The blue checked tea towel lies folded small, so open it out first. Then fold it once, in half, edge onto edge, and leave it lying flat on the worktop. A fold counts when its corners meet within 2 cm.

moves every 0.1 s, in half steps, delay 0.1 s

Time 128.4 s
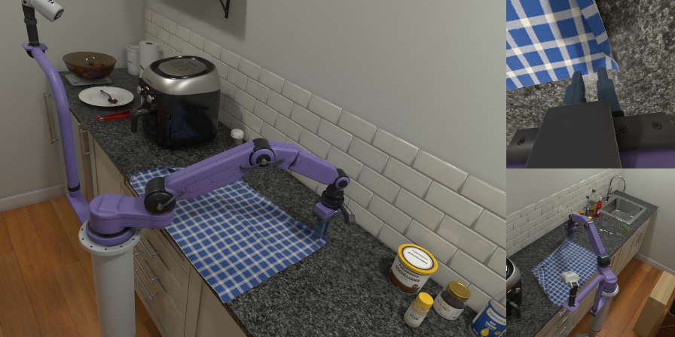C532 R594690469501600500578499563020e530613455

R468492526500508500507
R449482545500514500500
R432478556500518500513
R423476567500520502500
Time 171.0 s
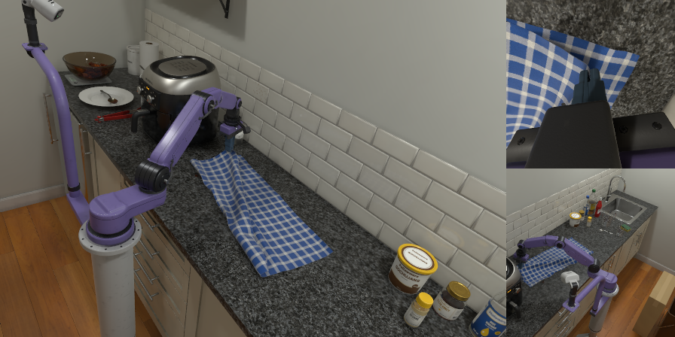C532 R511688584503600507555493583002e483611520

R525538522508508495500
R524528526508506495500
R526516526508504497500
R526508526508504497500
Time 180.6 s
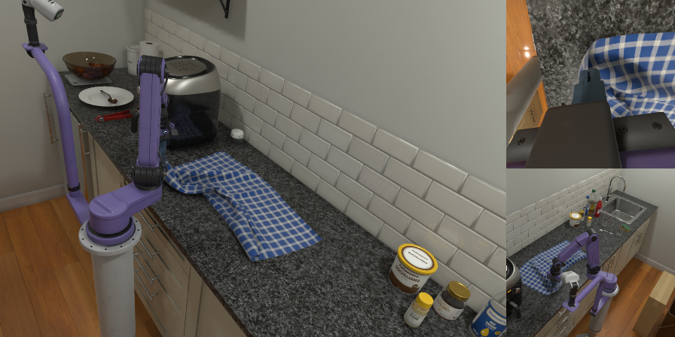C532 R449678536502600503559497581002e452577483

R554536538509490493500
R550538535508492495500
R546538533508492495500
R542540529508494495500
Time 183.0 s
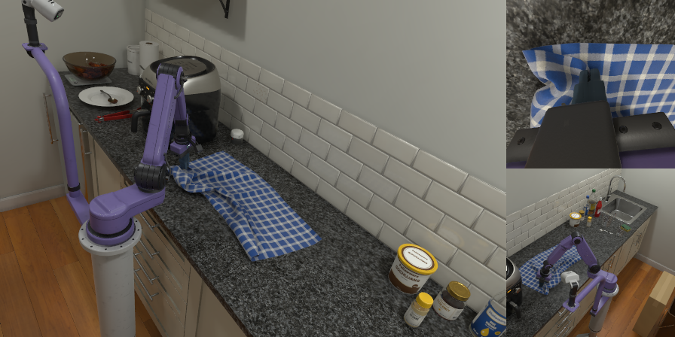C532 R468695554508599515548483586002e460586503

R491478542
R493494548
R495506548
R496518538
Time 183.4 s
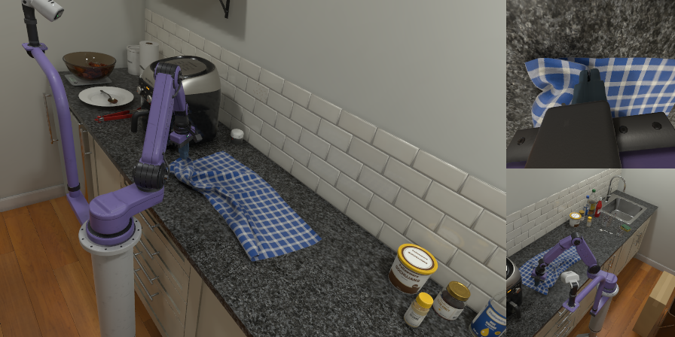C532 R466690563508599515548483586002e458587505

R498526526
R501530514
R501530508
R500524506
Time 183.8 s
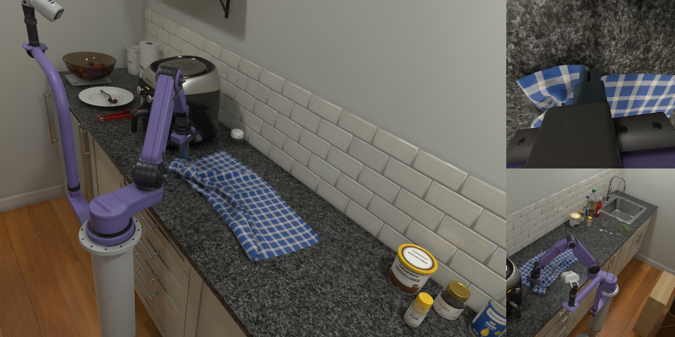C532 R466695569508599515548483586002e458592512

R500516504
R500508502
hold
hold
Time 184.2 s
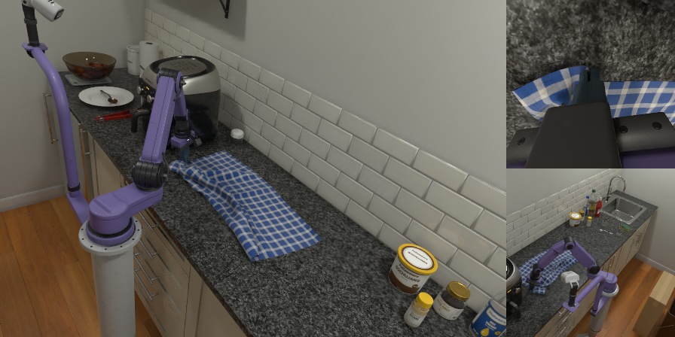C532 R466699570508599515548483586002e458594514

hold
R500500500500500500520
hold
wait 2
R500494498
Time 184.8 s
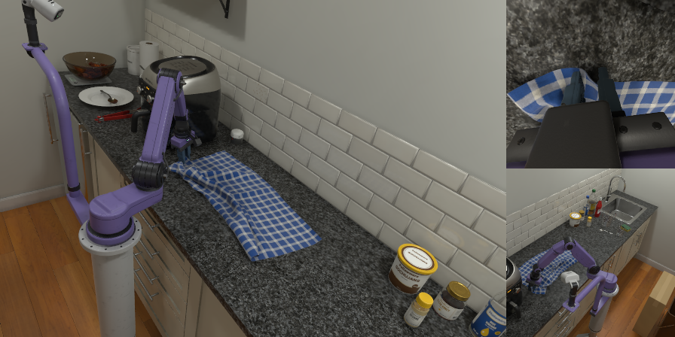C532 R466699570508599515548483586022e458594515

R498484496
R498470494
R499452490
R499452490
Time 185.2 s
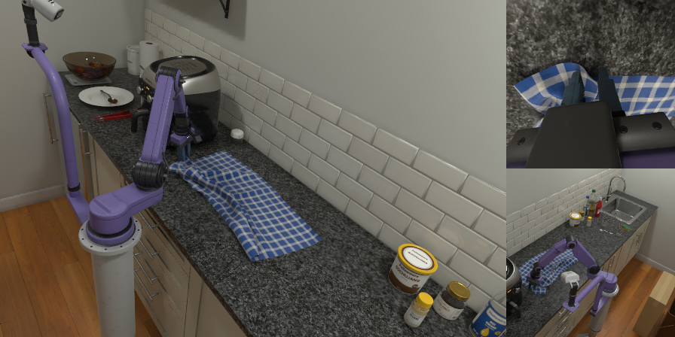C532 R465694569508599515548483586022e458592512

R500476496
hold
R500500500
hold
R509490491496502502503
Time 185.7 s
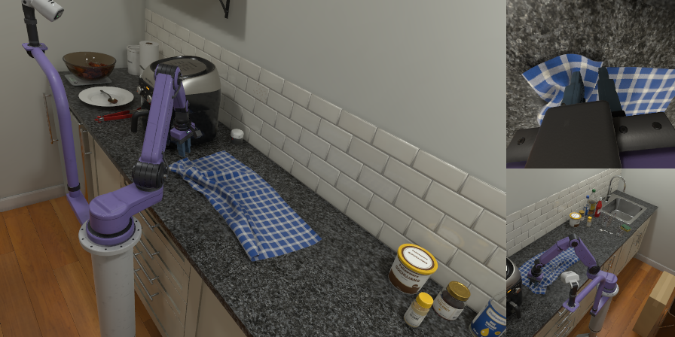C532 R465689568508599515548483586022e457589508

R524466470492506505500
R541450449489510507506
R552448433485512509500
R557454426485512511508
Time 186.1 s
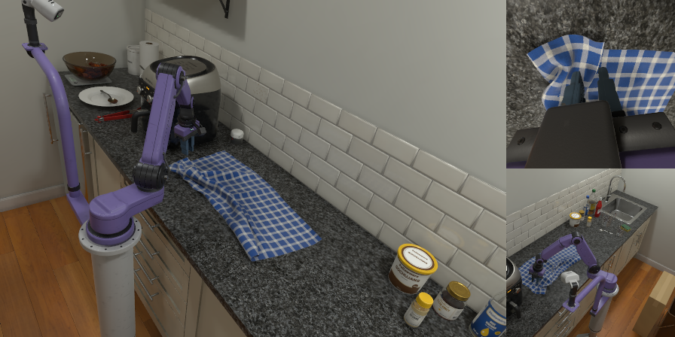C532 R470683561506599510552489584022e460586502

R559466422487512509500
R563480420492512505509
R565490420496510502500
R568496418498510500500
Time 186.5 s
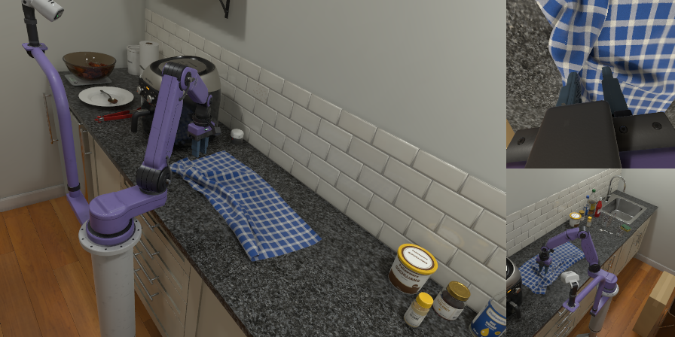C532 R484675544500600500560500580031e467581490

R568500416500510500500
R566500418500510500500
R566500418498510500500
R568500418498508498503
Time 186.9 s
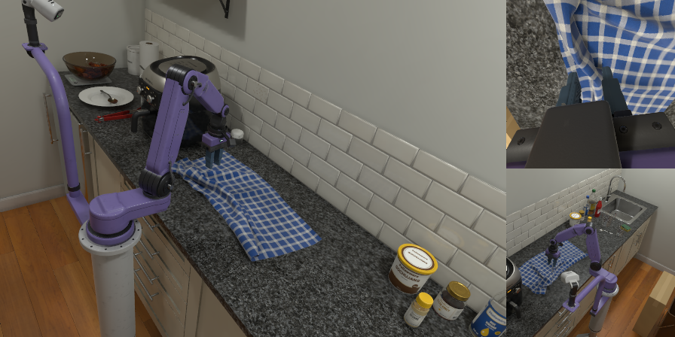C532 R499674526499600500566500575031e473579477

R568500418500508498500
R568500416500510500500
R568500418500510500500
R566500418498510500504
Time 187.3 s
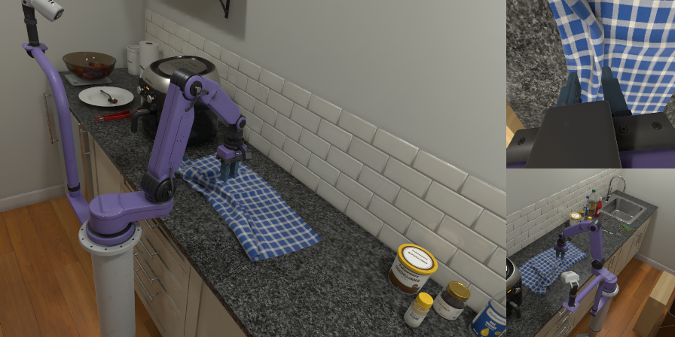C532 R514674508500600500572500570031e478578467

R566500418498510500500
R568500418500510500500
R568500418500510498500
R566504418498510498500
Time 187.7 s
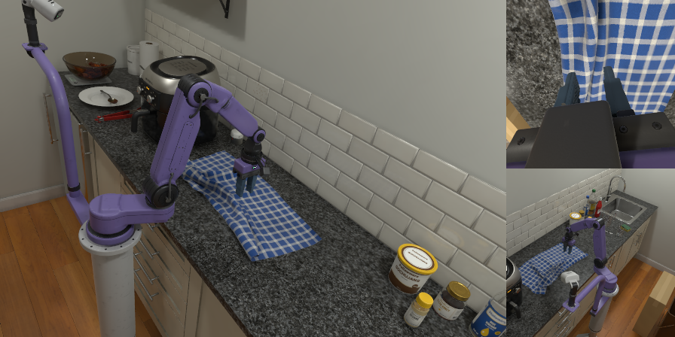C532 R529674490499600500577501564035e484578459

R563512424498508500500
R563524428500508500500
R561532432500510500500
R558538434500510498500
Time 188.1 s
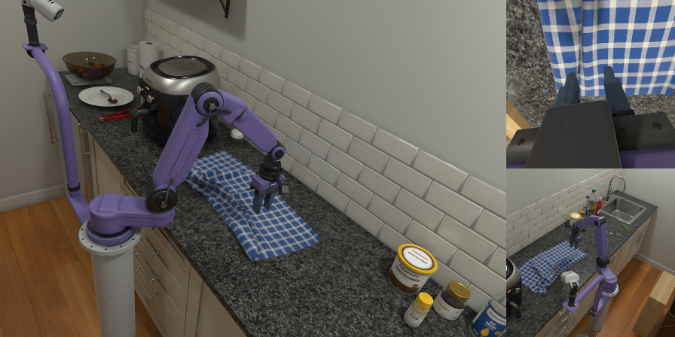C532 R544677473499600500581501559035e493581453

R556540436500510498500
R550536443500508500500
R537526460498506500500
R524514476
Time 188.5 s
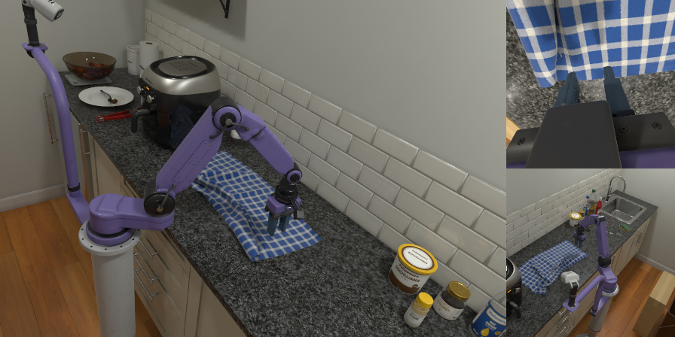C532 R556686459499600500585501553035e505586447

R509506491
hold
hold
R506508504
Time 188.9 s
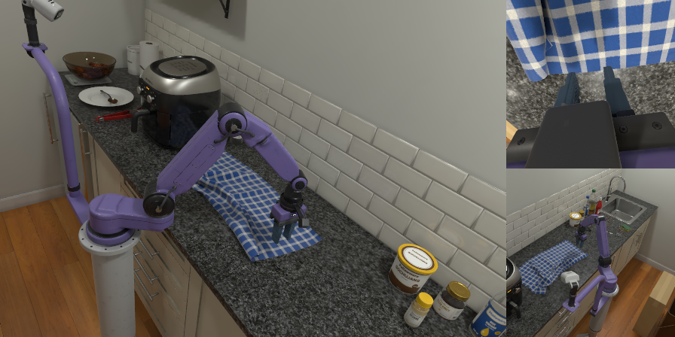C532 R559688456500600499586501552035e508588446

R509520509
R515534515
R519542519
R515542515
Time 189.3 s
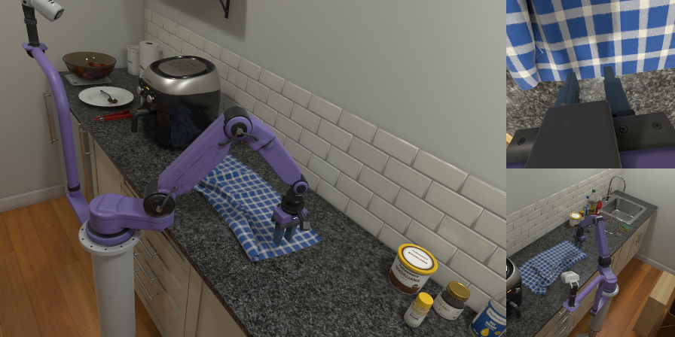C532 R562693458500600499586501552035e512591448

R509536509
R504524504
R500514502
R500506500
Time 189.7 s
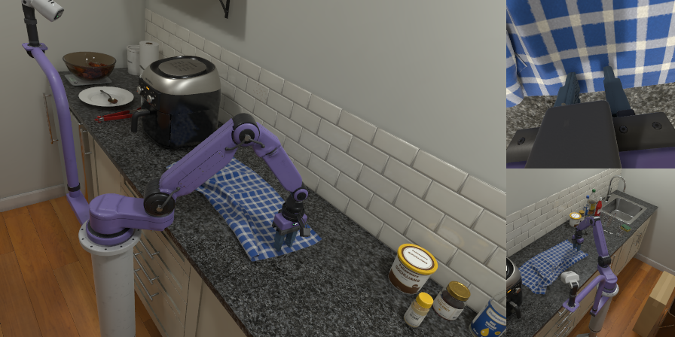C532 R564700460500600499586501552035e517595450

hold
hold
hold
R500502500
R500504500
R500506500
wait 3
R502504494
R509504487
R516504475500498500500
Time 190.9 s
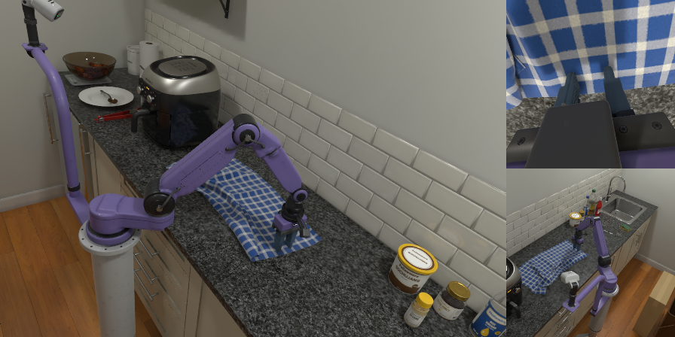C532 R564701459500600499586500552035e518596450

R520506467500496500500
R525504462500494500500
R527504460500494502500
R527504460500496502500
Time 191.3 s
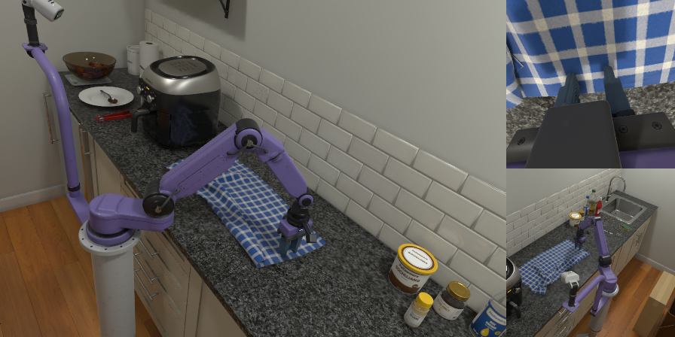C532 R568701454500600499584500554035e519597446

R524506464500496500500
R518506471
R511504481500498500500
R505504488
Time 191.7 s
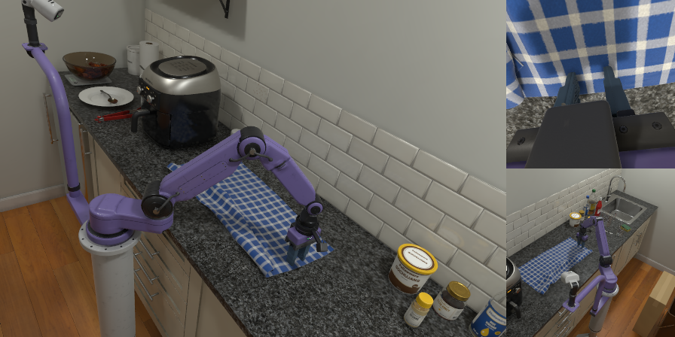C532 R574701446500600500582500557035e522600441

hold
hold
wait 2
R496496498
R492486495500502502497
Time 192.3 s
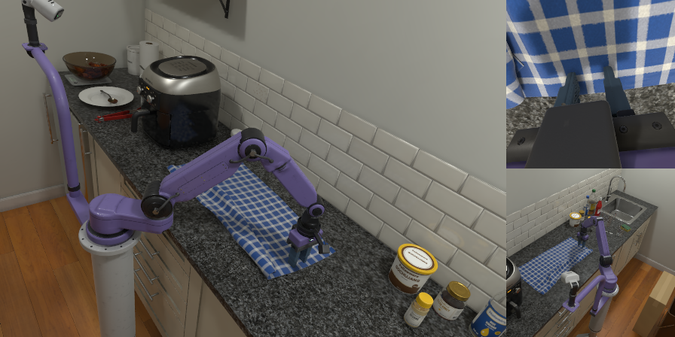C532 R574701445500600500582500557035e522600441

R486476495498504506500
R482472495495508512495
R478478495493514518500
R476486494490518523500
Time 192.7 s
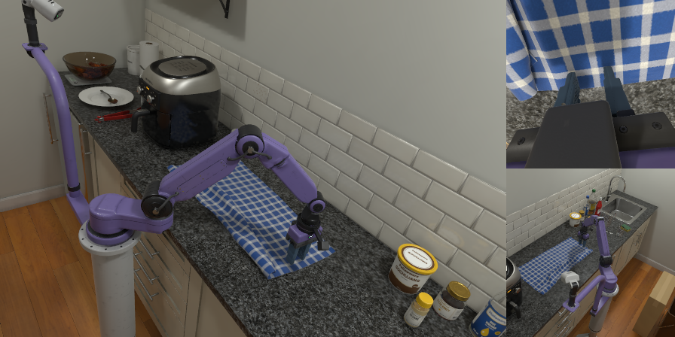C532 R571696444495600498584505554035e520598441

R474490494488518525496
R474492494488518525492
R474490494490520525500
R474490494490520525496
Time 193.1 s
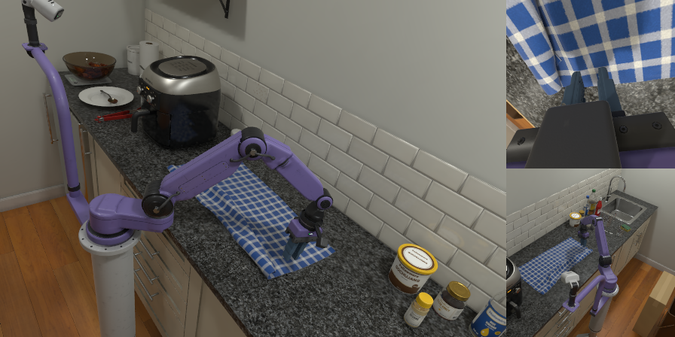C532 R566693443477597492588525541022e523601443

R474492494488520525500
R474496494488518523500
R476508494493512518500
R480520497497508510500
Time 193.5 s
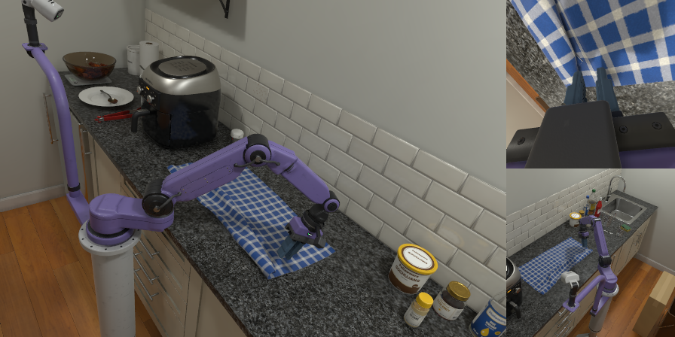C532 R560692442456589489586545524018e527606443

R486528499498504506500
R492530497
R496524500
R500514500
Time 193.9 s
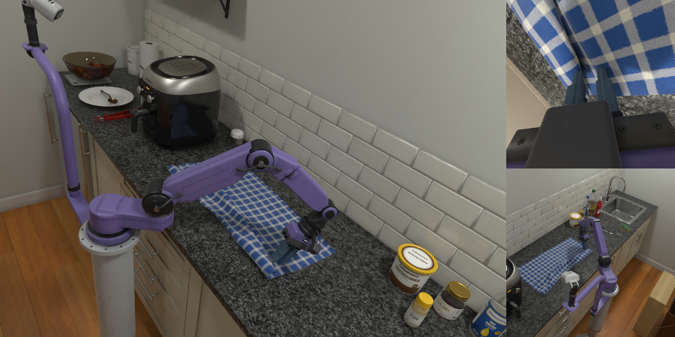C532 R557697441452587488585549521018e529609443

hold
R500506500
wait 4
R498506500503500492507
R494506500505500478500
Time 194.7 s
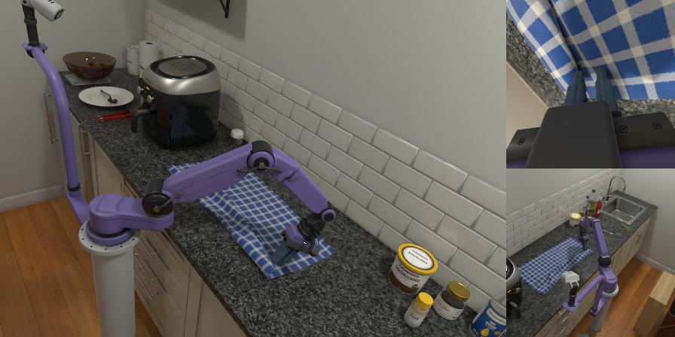C532 R557698441452587488585549521017e529609444

R492504497508500472514
R490502497508500476500
R492502497505500480517
R492504499503500484500
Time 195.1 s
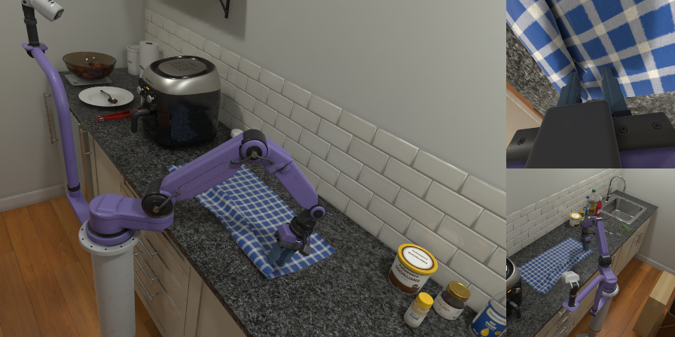C532 R555698441468594493592533523031e523600442

R492502499503500486508
R490502499503500490500
R492502497503500490507
R492500497503500492500
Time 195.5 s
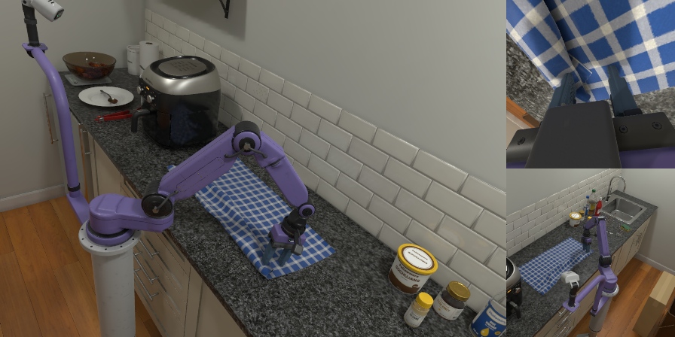C532 R554699440478598495595522523045e518596441

R494500500502500494500
R496500500500500498500
hold
hold
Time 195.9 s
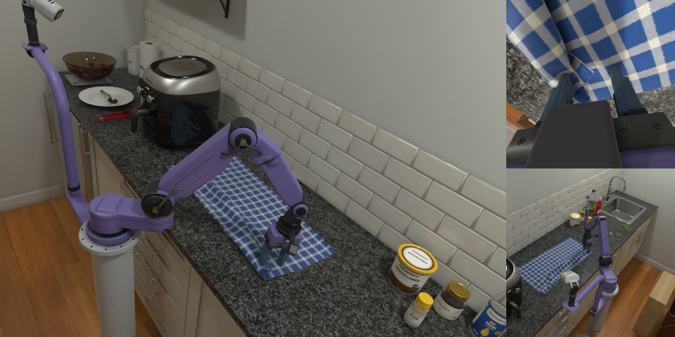C532 R552699440483598496596518523052e516593440

hold
R502494500500500500497
R502486500500498500490
R502482502500494502500
R506480506500488502471
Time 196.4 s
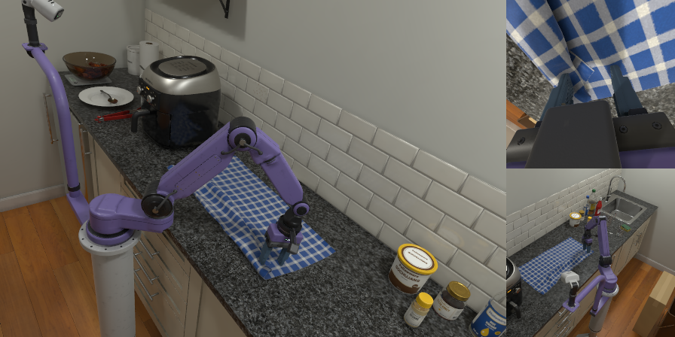C532 R553697440482598496595518524050e515593440

R509484511500480504500
R509492513498478504492
R507496511498482504500
R506498506500488502500
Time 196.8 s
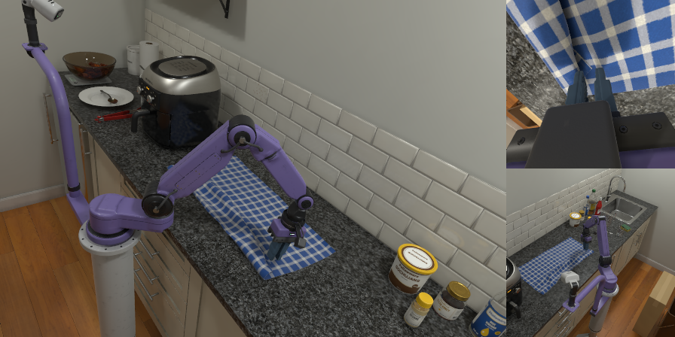C532 R554694442481598493591520536015e515593442

R504498502500494500500
hold
hold
hold
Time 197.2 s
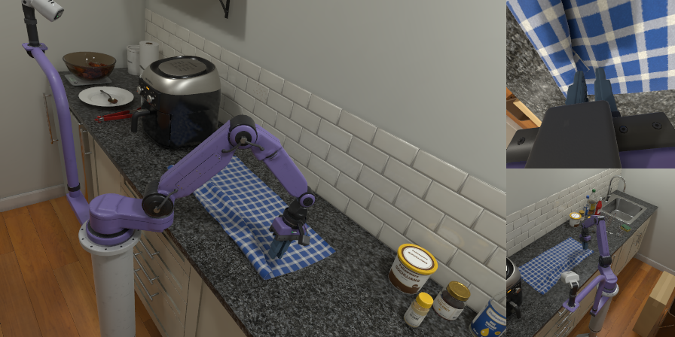C532 R555694443481598491589521541015e516593443

R498508500
R496514500500500498500
R494522498500500496500
R494526498502500496500
R496522498
